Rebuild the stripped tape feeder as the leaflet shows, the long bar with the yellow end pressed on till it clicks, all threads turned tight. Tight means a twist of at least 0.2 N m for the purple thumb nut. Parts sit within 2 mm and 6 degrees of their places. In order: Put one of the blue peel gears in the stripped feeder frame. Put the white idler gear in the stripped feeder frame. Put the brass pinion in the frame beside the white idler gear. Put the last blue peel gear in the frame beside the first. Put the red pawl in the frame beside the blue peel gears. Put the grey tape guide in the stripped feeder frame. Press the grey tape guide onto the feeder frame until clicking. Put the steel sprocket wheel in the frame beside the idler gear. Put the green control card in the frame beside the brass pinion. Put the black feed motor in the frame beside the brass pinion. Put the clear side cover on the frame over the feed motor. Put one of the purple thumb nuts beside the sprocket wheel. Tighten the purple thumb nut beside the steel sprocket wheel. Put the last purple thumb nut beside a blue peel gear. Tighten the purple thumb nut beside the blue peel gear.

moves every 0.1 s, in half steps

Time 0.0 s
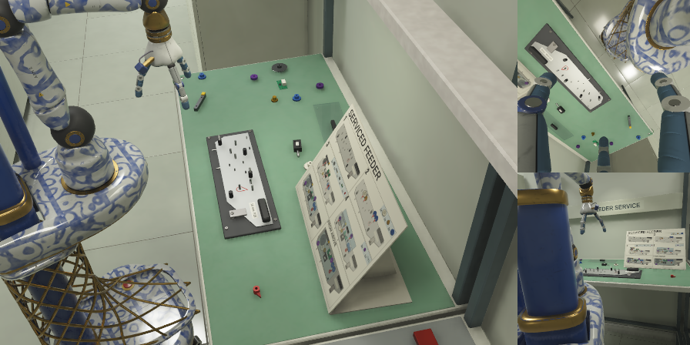C542 R430697552500600500445500583142t500418647i571541647m429541647e351632535

hold
R500504500
R500514500e500514500
R500528500e500532500
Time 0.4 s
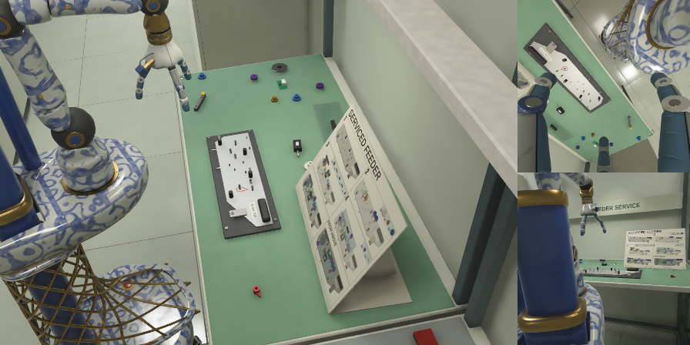C542 R430699552500600500445500583142t500418647i571541647m429541647e351633535

R500542500e500542500
R500552500e500542500
R500550500e500540500
R500542500e500540500
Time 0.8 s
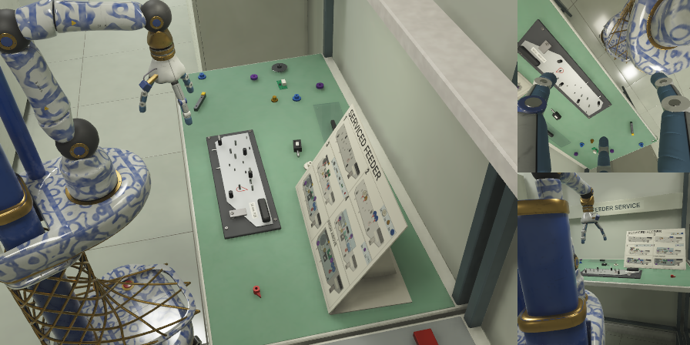C542 R430709552500600500445500583142t500418647i571541647m429541647e351642535

R500538500e500540500
R500538500e500542500
R500540500e500542500
R500538500e500542500
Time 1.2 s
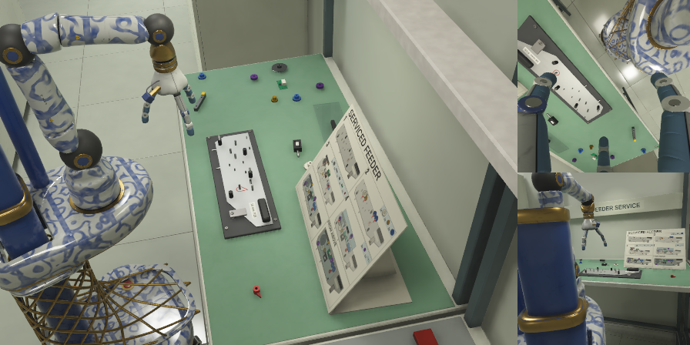C542 R430719552500600500445500583142t500418647i571541647m429541647e351651535

R500540500e500542500
R500540500e500542500
R500536500e500542500
R500526500e500540500
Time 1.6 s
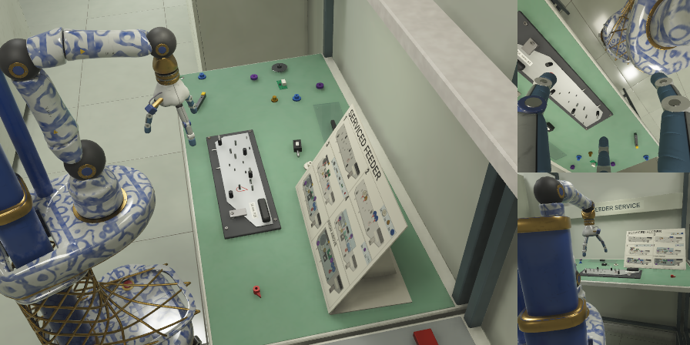C542 R430727552500600500445500583142t500418647i571541647m429541647e351660535

R500512500e500522500
hold
hold
hold
R500502500
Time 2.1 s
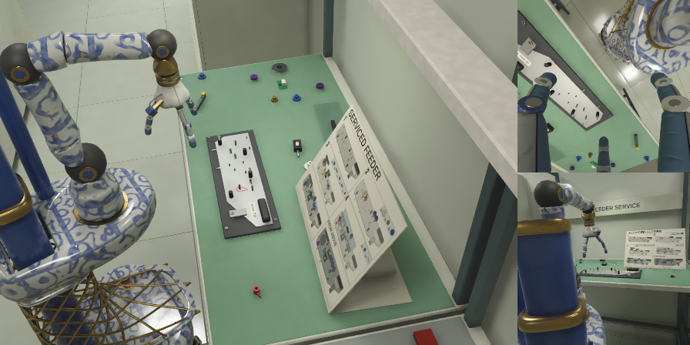C542 R430728552500600500445500583142t500418647i571541647m429541647e351663535

hold
B505502500
B515505500
B526509500
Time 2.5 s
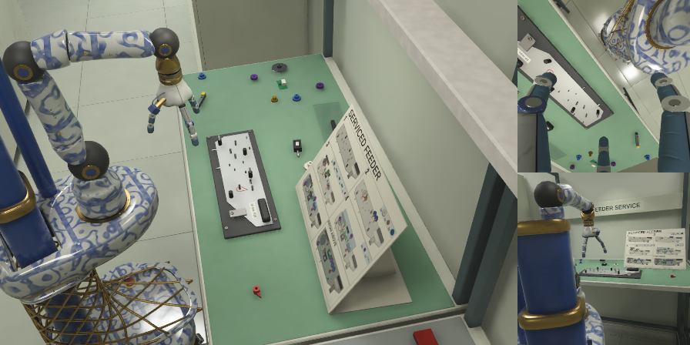C542 R431728554500600500445500583142t500418647i571541647m429541647e352663538

B534512500
B539514500
B539513500
B534511500
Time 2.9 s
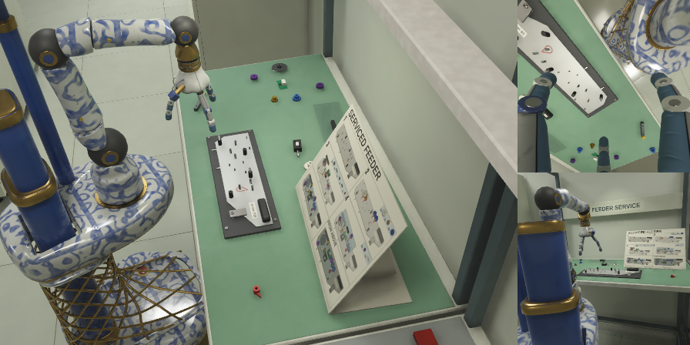C542 R443728569500600500445500583142t500418647i571541647m429541647e363663551

B525509500
B514505500
hold
hold
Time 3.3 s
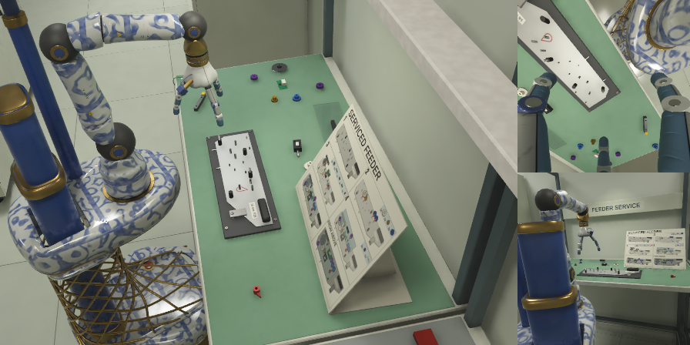C542 R447728573500600500445500583142t500418647i571541647m429541647e367663557

hold
hold
hold
hold
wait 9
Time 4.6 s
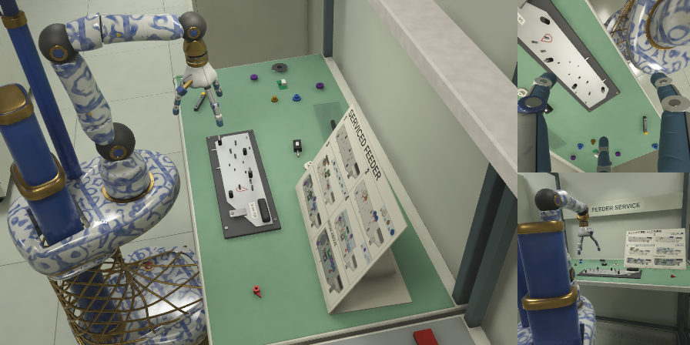C542 R447728573500600500445500583142t500418647i571541647m429541647e367663557

R497504514t500505500i495497500m505497500
R496508529500502500500t500511500i491495500m509495500
R493510543500506500500t500512500i490494500m510494500
R492512549500510500500t500510500i491495500m509495500
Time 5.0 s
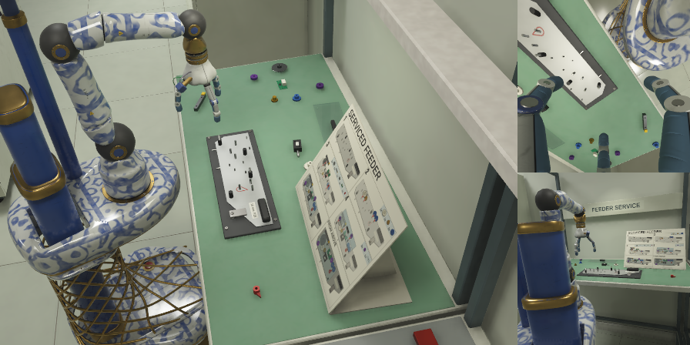C542 R446730579500600500447500585128t500428647i562536647m438536647e368663557

R492512552500512500500t500507500i491495500m509495500
R492512552502512499500t500505500i491495500m509495500
R492514552503512501500t500505500i491495500m509495500
R492514552501514502500t500506500i491495500m509495500
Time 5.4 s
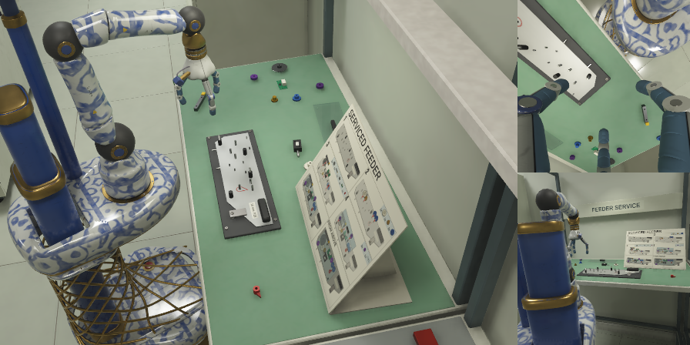C542 R444732590500600500455500589107t500436647i552530647m448530647e370662558

R492514552500514500500t500507500i491495500m509495500
R492512552502514499500t500508500i491494500m509494500
R492512552502514499500t500508500i490494499m510494499
R492512552500512500500t500508500i490494495m510494495
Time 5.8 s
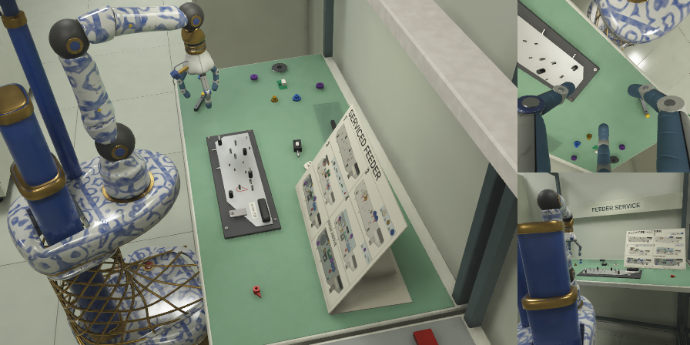C542 R442735602500600500465500594085t500445647i542524647m458524647e373662561

R492514552501512502500t500508500i490494491m510494491
R491514550503514501500t500508500i489494487m511494487
R491512550502514499500t500510495i490495490m510495490
R492512552502512499500t500512491i491495494m509495494
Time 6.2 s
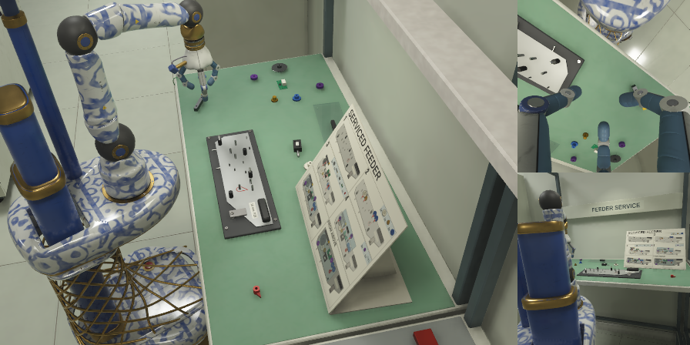C542 R440739614500600500475500597054t500457645i527516634m473516634e377661563

R492514552501512502500t500512488i491495498m509495498
R492514552501514502500t500511490i495497499m505497499
R493512553502514499500t500509494i495497500m505497500
R492512552502514499500t500507497i497498500m503498500
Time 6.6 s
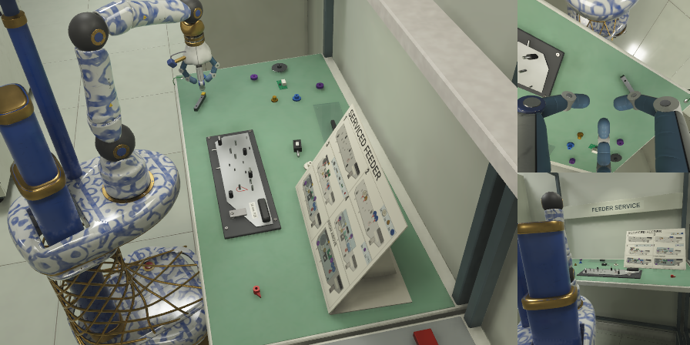C542 R439741624500600500484500599035t500470634i520512633m480512633e383661567

R491512550500512500500t500506499
R492514552500512500500t500505500
R492514552502514499500t500505500
R494514551503514501500t500503499i498499499m502499499
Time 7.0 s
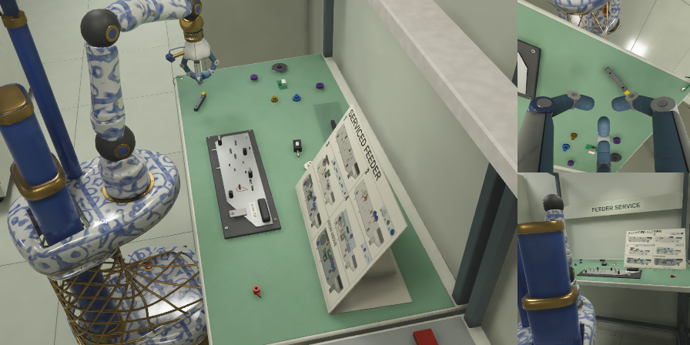C542 R437744635500600499494501600027t500477633i518511633m482510633e389662572

R492512552503514501500t500506497i493496496m507496496
R492514552500514500500t500501499i498499499m502499499
R491512550500512500500t500501501i501501501m499501501
R492514552502512499500t500499502
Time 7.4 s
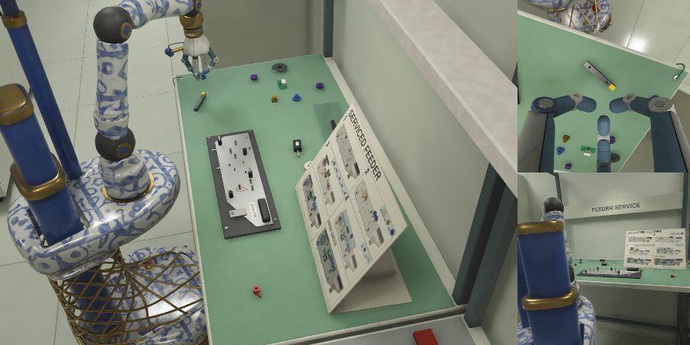C542 R435747648500600499506501600022t500480632i516509632m484509632e396664579

R492514552502514499500
R492514552500514500500
R492514552501514502500i501500500m499500500
R491514550503512501500
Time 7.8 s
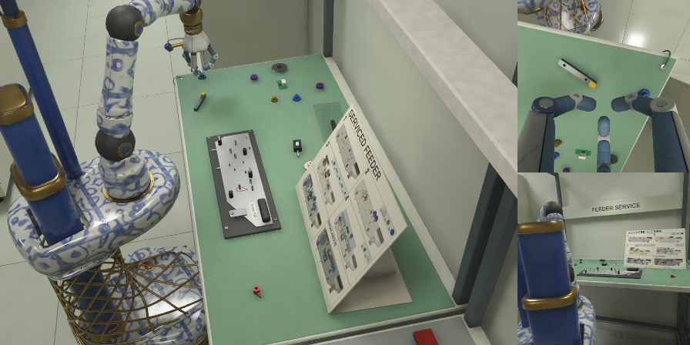C542 R433751660500600500516501599024t500480633i517510633m483510633e401667587

R491514550502512499500
R492514552502514499500
R494516551500514500500
R492516549500514500500
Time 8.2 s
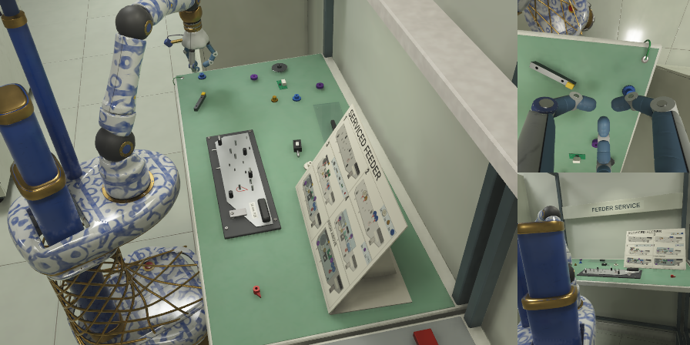C542 R431754671500600499526501597025t500480633i518510632m482510632e405672595

R491518550502512499500
R492520549502510499500
R493522546503508501500
R493526543
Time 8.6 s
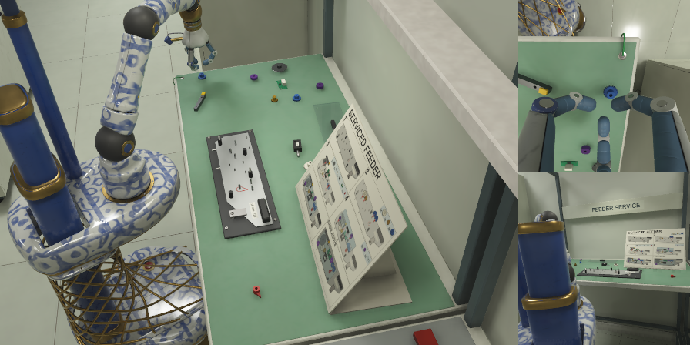C542 R430758680500600500533500594025t500480633i518510632m482510632e407677604

R494526531502502499500
R499526516
R499516506
hold
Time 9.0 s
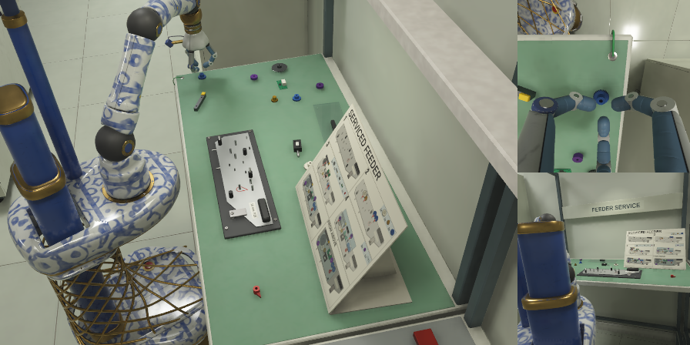C542 R429763684500600500534500594025t500480633i518510632m482510632e408680608

hold
R501500497
hold
R500500500
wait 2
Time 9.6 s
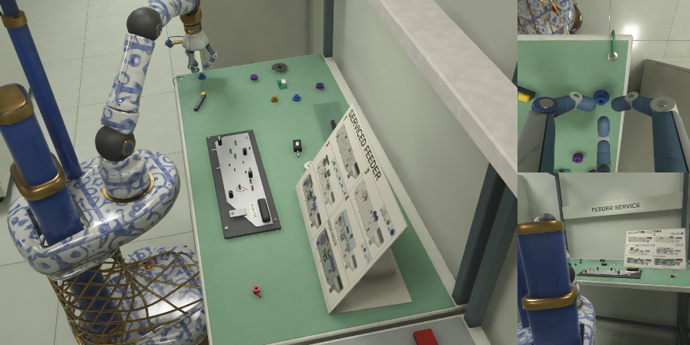C542 R429763684500600500534500594025t500480633i518510632m482510632e408680608

R503510498
R507522495498500501500
R507528495
R503528498
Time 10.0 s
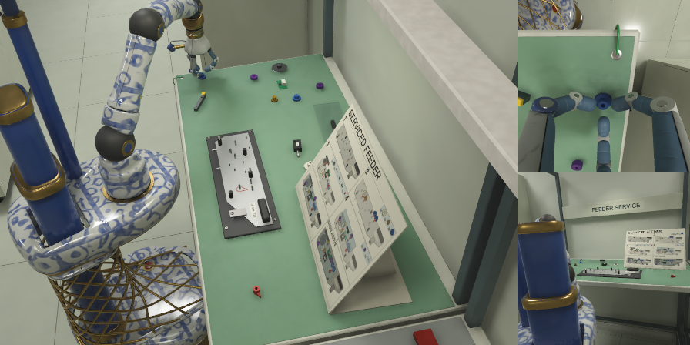C542 R430768684500600499534501594025t500480633i518510632m482510632e409681609

R502522499
R499514498t500503500i498499500m502499500
R500506500t500505500i496498500m504498500
R500502500t500505500
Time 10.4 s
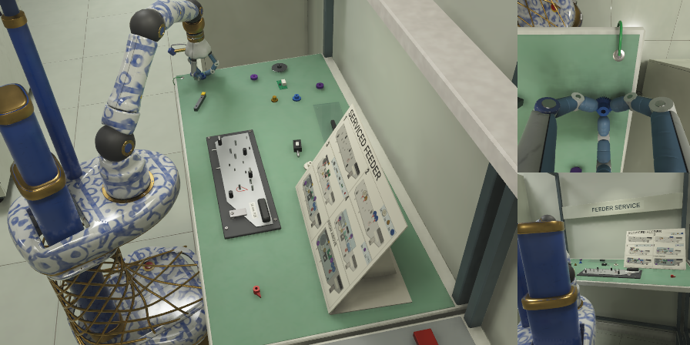C542 R430771684500600500534500594019t500483633i516509633m484509633e410682610

R500502500t500504500i496498500m504498500
Rt500500499i499499499m501499499
Rt500503498i495497497m505497497
Rt500500499i499499500m501499500
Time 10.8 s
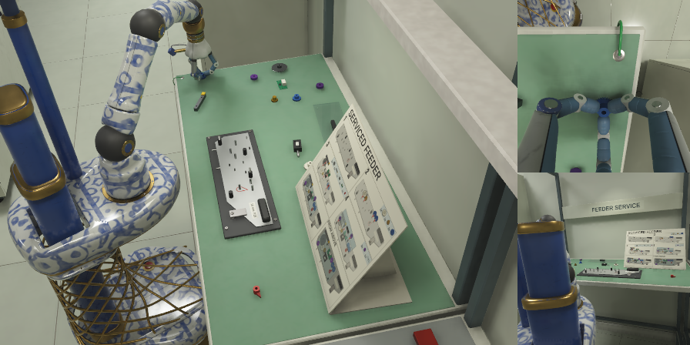C542 R430771684500600500534500594013t500485632i513507631m487507631e410682610

R500498500t500504498i494497497m506497497
R500488500t500507496i490495494m510495494
R501474494t500509495i488493491m512493491
R507460478
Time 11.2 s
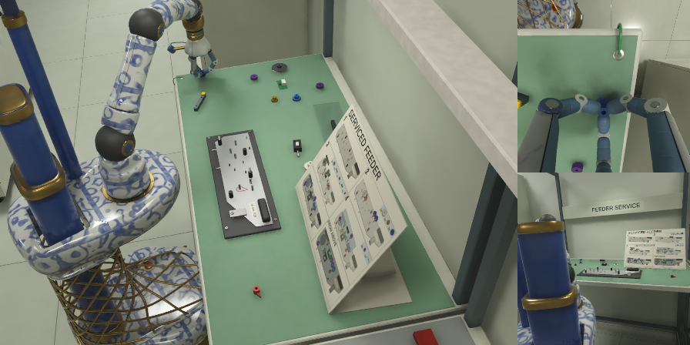C542 R430767683500600500534500594010t500487631i512507631m489506631e410681609

R515452455t500508495
R525458424
R533468397
R537478382
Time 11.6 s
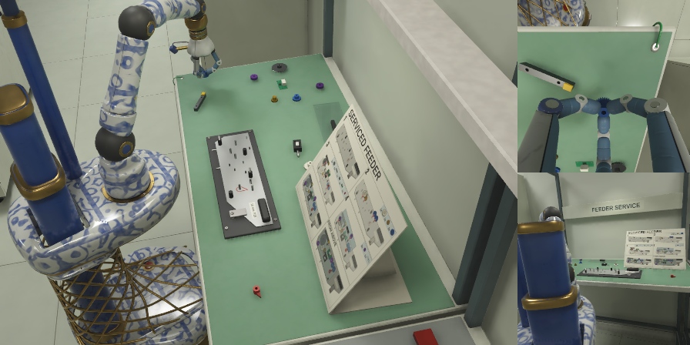C542 R436759665500600500534500594010t500487631i512507631m489506631e407672596

R540486378498498501500
R540492378
R541494377498500501500
R541494377
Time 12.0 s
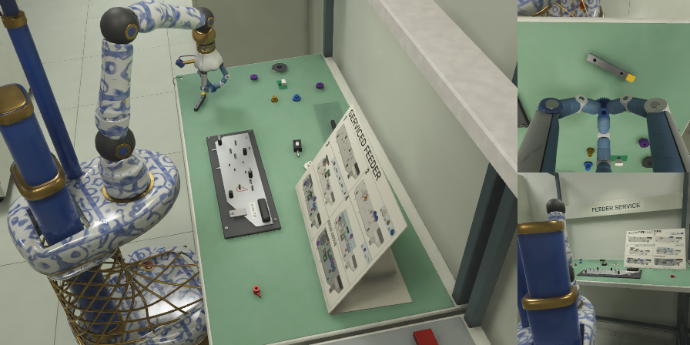C542 R445757638500600501533499594010t500487631i512507631m489506631e400665580

R541494377
R538494376
R538494376
R540494378
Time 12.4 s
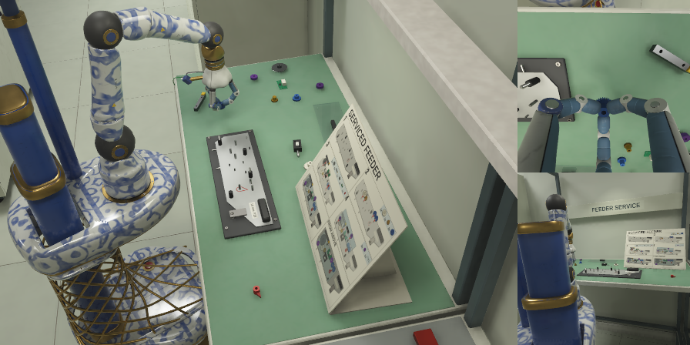C542 R452756615500600501533499594010t500487631i512507631m489506631e392662570

R541494377
R541494377
R542494374
R540494375
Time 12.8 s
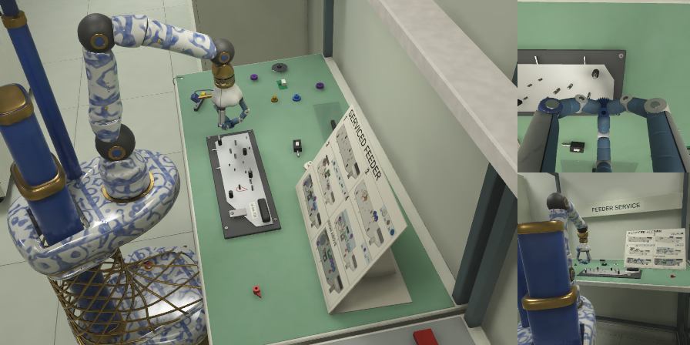C542 R461755588499600501533499594010t500487631i512507631m489506631e389662566

R541494377
R541494377
R540496375
R540498375
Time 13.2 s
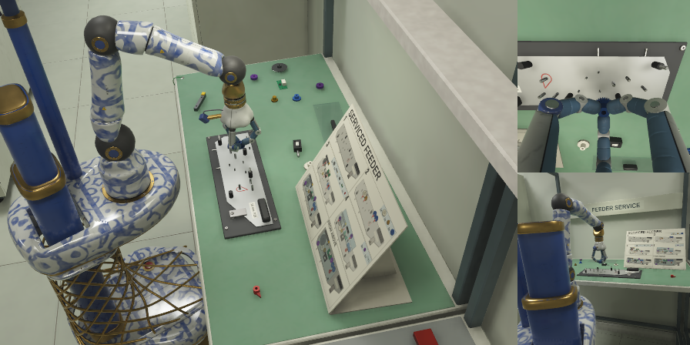C542 R470754559499600501533499594010t500487631i512507631m489506631e394662563

R540504382
R534514398
R526522421
R515526455
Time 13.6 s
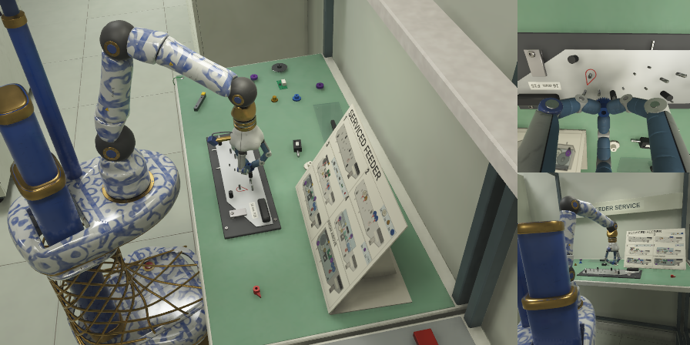C542 R476756541499600501533499594010t500487631i512507631m489506631e404665560

R507524483
R502514496
hold
R500502500
